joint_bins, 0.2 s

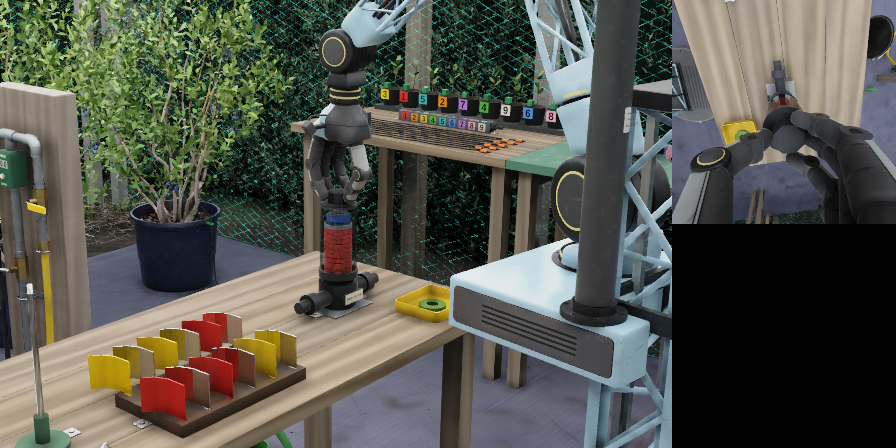R joints 16 22 21 112 -11 45 14, 658 16 248, 5 0 -100, 100 -4 5, 39, tips 0 -26 175, 30 17 176, 0 36 179, -30 14 175. Torso joints 513. Camera -771 1302 745, 72 -64 -28, -66 -75 0

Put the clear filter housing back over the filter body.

113 127 112 128 133 128 190 40 128 128 128 128 128 128 128 128 128 128 128 128 128
